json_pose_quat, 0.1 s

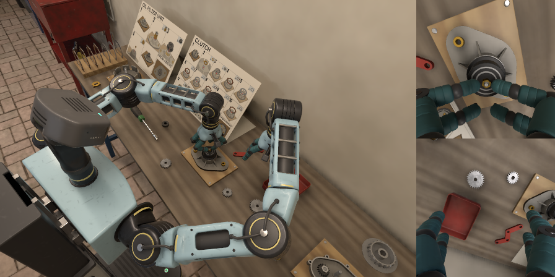R 483 -303 181, 0 0 -100, -22 97 0, 112, tips 19 -66 131, 19 66 131, -19 66 131, -19 -66 131. L 469 -74 65, -1 0 -100, -87 50 1, 12, tips 19 14 109, 19 -14 109, -19 -14 109, -19 14 109. Base. Camera -21 -451 850, 51 40 -76, 66 -75 5
{"right": {"position": [0.483, -0.303, 0.181], "rotation": [0.000, -0.112, 0.994, 0.000], "gripper": 0.112, "thumb": [0.019, -0.066, 0.131], "index": [0.019, 0.066, 0.131], "middle": [-0.019, 0.066, 0.131], "ring": [-0.019, -0.066, 0.131]}, "left": {"position": [0.469, -0.074, 0.065], "rotation": [0.003, 0.500, -0.866, -0.002], "gripper": 0.012, "thumb": [0.019, 0.014, 0.109], "index": [0.019, -0.014, 0.109], "middle": [-0.019, -0.014, 0.109], "ring": [-0.019, 0.014, 0.109]}, "base": [0.000, 0.000, 0.000]}

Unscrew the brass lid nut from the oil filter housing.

{"right": {"position": [0.483, -0.302, 0.181], "rotation": [0.001, -0.112, 0.994, 0.000]}, "left": {"position": [0.470, -0.074, 0.064], "rotation": [0.002, 0.464, -0.886, -0.002], "middle": [-0.019, -0.014, 0.108]}}
